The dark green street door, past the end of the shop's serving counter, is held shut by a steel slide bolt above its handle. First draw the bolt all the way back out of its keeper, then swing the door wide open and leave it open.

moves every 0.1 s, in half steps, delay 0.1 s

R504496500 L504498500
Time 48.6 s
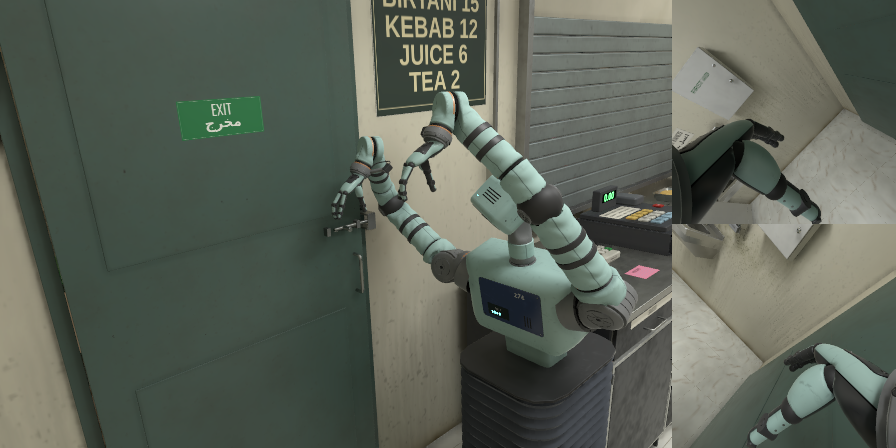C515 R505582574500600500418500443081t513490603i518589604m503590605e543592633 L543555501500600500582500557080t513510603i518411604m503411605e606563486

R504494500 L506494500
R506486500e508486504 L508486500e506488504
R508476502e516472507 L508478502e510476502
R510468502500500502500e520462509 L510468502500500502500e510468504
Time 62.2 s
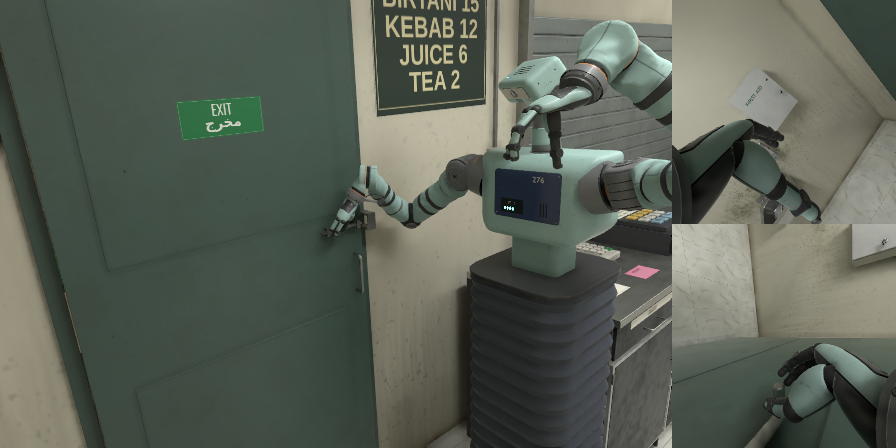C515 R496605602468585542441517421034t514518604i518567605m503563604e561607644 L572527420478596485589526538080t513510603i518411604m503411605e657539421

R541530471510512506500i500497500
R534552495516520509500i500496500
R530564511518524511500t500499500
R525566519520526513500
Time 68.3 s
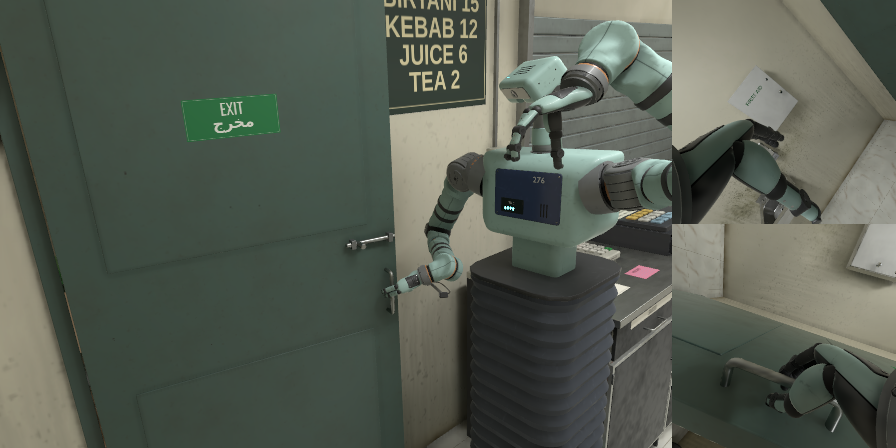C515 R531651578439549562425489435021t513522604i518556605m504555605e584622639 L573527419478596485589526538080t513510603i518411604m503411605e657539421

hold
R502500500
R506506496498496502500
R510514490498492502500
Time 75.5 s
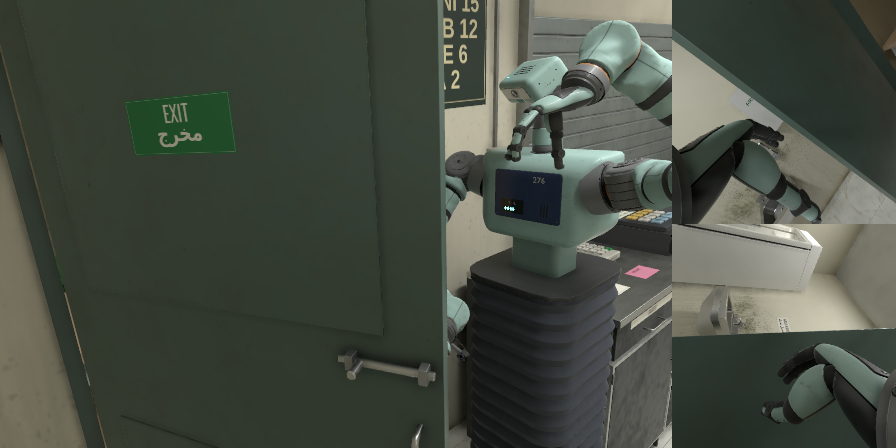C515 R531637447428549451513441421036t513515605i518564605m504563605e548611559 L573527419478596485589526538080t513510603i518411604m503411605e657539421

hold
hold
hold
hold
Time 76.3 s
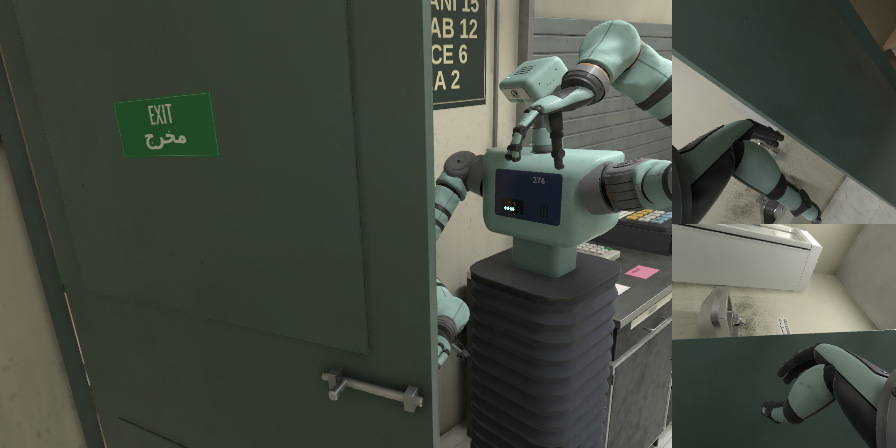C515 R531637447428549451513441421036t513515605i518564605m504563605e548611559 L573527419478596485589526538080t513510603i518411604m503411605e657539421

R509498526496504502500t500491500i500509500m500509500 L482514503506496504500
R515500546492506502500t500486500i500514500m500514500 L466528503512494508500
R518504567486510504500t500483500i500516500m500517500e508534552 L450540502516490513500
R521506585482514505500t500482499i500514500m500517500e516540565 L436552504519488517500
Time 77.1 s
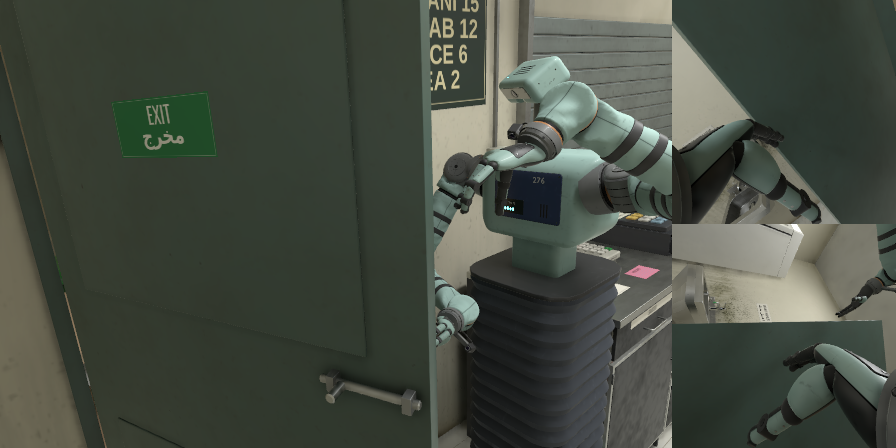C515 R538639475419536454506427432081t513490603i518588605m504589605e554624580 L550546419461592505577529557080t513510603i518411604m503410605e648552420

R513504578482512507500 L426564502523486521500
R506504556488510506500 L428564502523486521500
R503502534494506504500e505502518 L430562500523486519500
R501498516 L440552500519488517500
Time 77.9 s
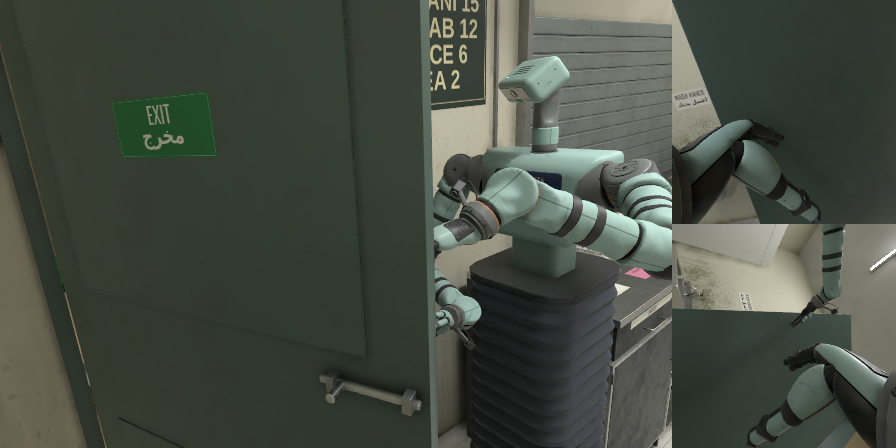C515 R541640490414527456505420440081t513490603i518589604m504590605e559628594 L524568418440577522560525576080t513510603i518411604m503410605e633571425

L491496478498498504500
L487496474498496506500
L483496467500492510500
L479496457498488514500
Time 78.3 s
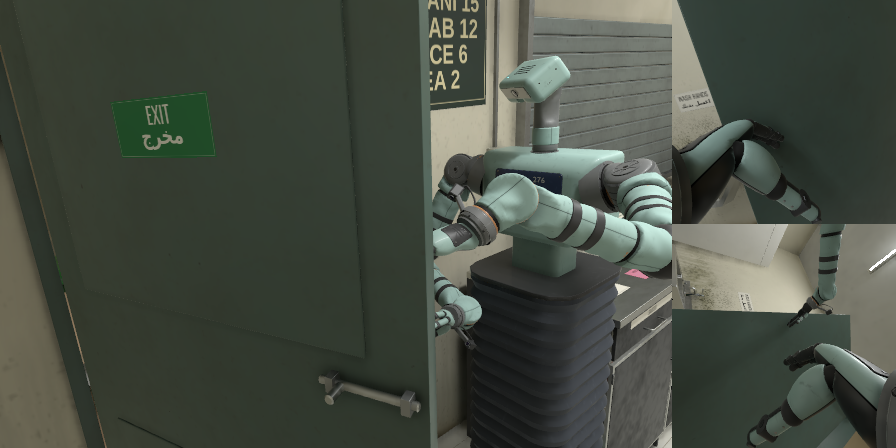C515 R541640491414527456505420440081t513490603i518589604m504590605e559628594 L521568412437575520557528577080t513510603i518411604m504414606e630571426

L476496449497486516500m499495499
L470496441495484520500m499495499
L466494437493482522500m499494499
L462494433491480524500
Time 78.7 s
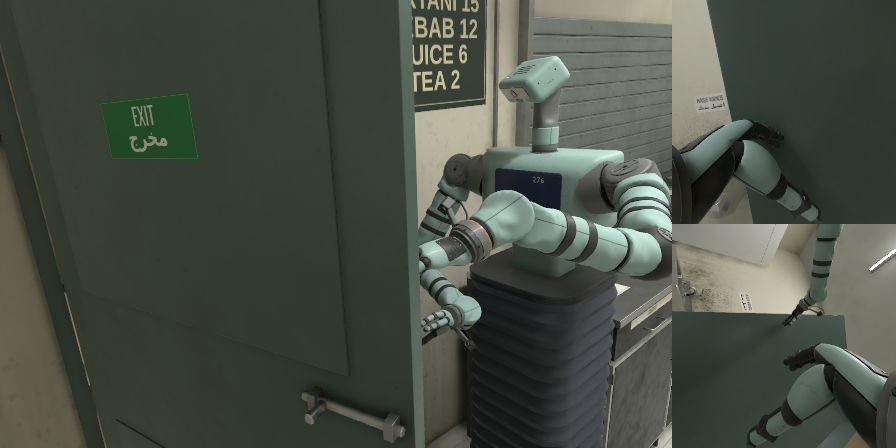C515 R541640490414527457505420440081t513490603i518589604m504590605e559628594 L514567400426566511544536582080t513511603i518411604m503412606e626573428

L458494433489478524500m500498499
L458494439489478522500
L460496447489480520500m500501500
L471496463490486514500
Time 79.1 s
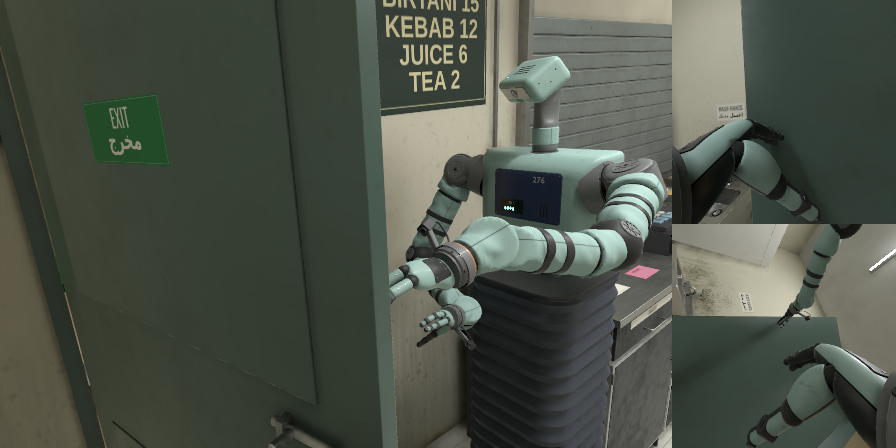C515 R541640490414527457505420440081t513490603i518589604m504590605e559628594 L504567384416554495525547585080t513511603i518411604m503409605e614570435

L488494488m500502501
hold
hold
L506496502
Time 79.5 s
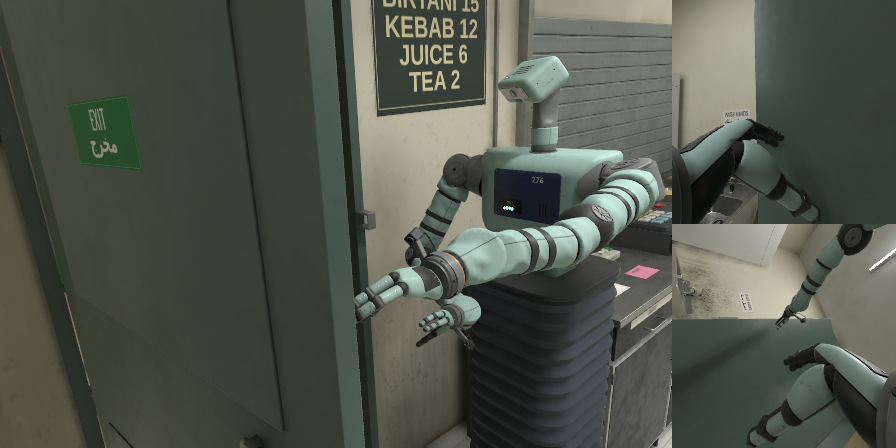C515 R541640490414527456505420440081t513490603i518589604m504590605e559628594 L501566380414550490520551584080t513510603i518411604m503410605e606564442

hold
hold
hold
hold
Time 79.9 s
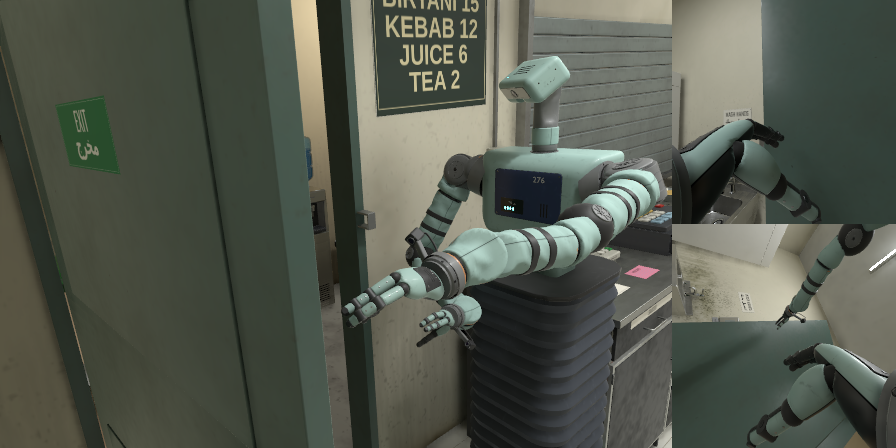C515 R541640490414527457505420440081t513490603i518589604m504590605e559628594 L501566380414550490519551584080t513510603i518411604m503411606e606564442

L504494506
hold
hold
hold
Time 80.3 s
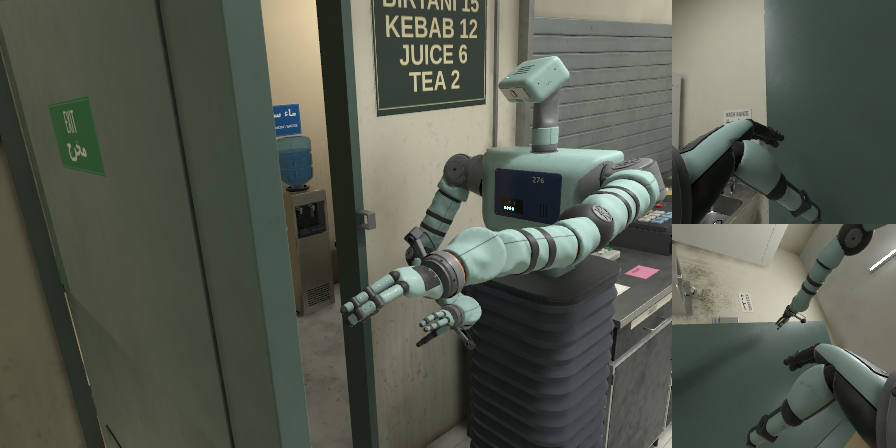C515 R541640490414527456505420440081t513490603i518589604m504590605e559628594 L501566380414550490519551584080t513510603i518411604m503411606e606564442

hold
L508496512500502498500
L515496525502504496500
L527498539506508490500
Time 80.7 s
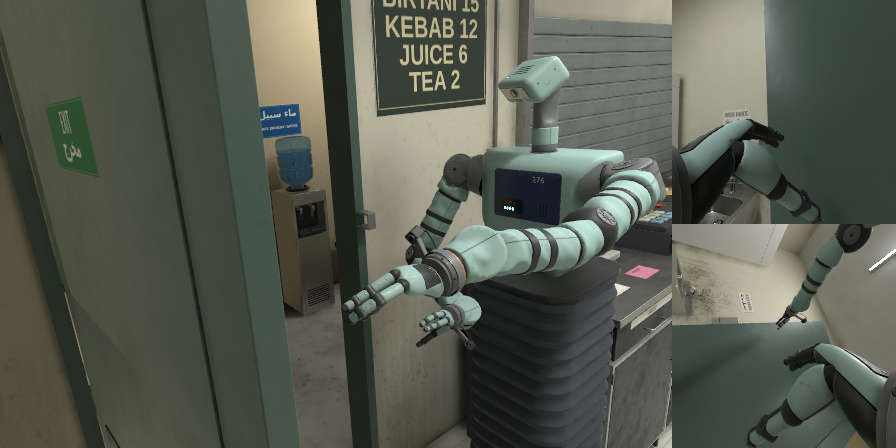C515 R541640490414527456505420440081t513490603i518589604m504590605e559628594 L501566382415551490521550584080t513510603i518411604m503411606e607565441

L538498553506514486500
L546498568509518482500
L550500578509520478500e559518466
L546500574509520480500e549506472
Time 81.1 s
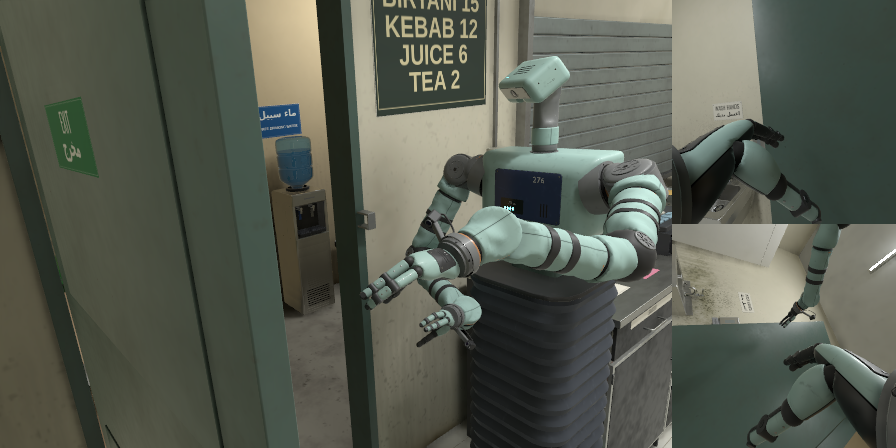C515 R541640490414527456505420440081t513490603i518589604m504590605e559628594 L510566394420560501534543584080t513510603i518411604m503411606e619574433

L538500563509518482500e537498479
L527498545506512486500e522494487
L517498527504508492500e510496492
L508498514e504500498
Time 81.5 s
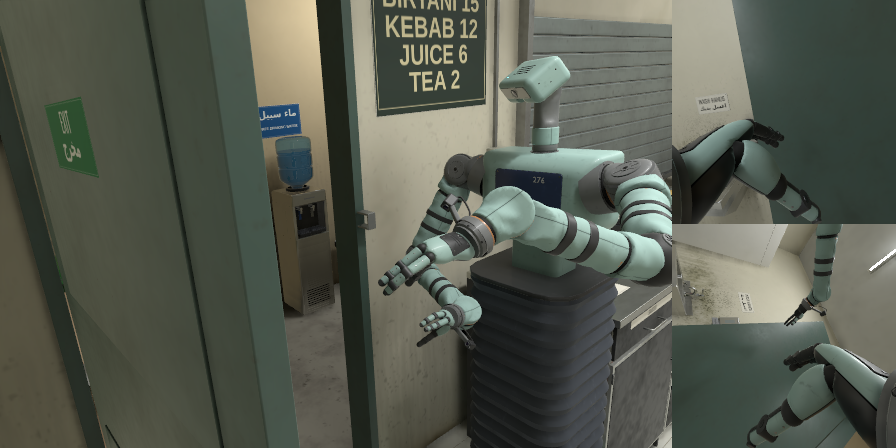C515 R541640490414527456505420440081t513490603i518589604m504590605e559628594 L518567406428569512547535581080t513510603i518411604m503411606e628575428

hold
hold
hold
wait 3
L500496502
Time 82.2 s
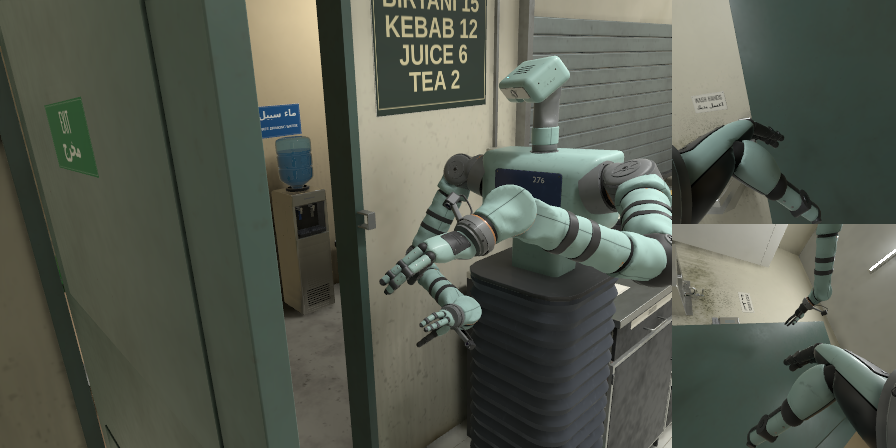C515 R541640490414527456505420440081t513490603i518589604m504590605e559628594 L518567407429569514548534581080t513510603i518411604m503411606e628575428

hold
hold
hold
hold
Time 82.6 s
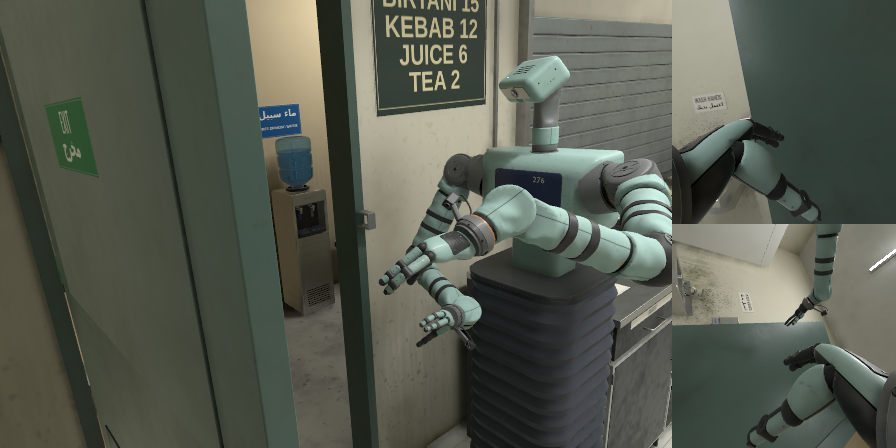C515 R541640490414527457505420440081t513490603i518589604m504590605e559628594 L518567407429569514548534581080t513510603i518411604m503411606e628575428

hold
hold
hold
hold
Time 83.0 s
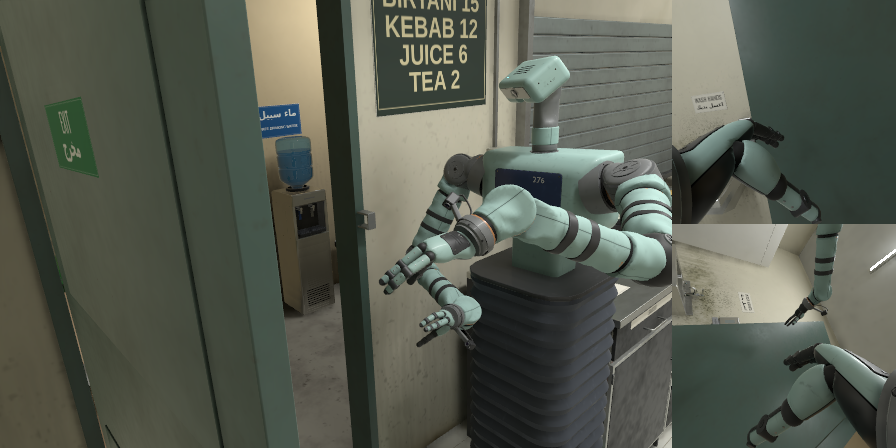C515 R541640490414527457505420440081t513490603i518589604m504590605e559628594 L518567407429569514548534581080t513510603i518411604m503411606e628575428

hold
hold
hold
hold
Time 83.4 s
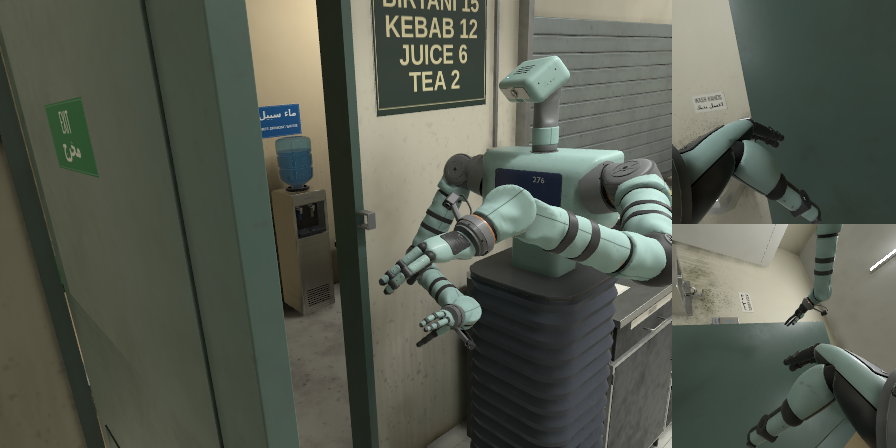C515 R541640490414527457505420440081t513490603i518589604m504590605e559628594 L518567407429569514548534581080t513510603i518411604m503411606e628575428

done
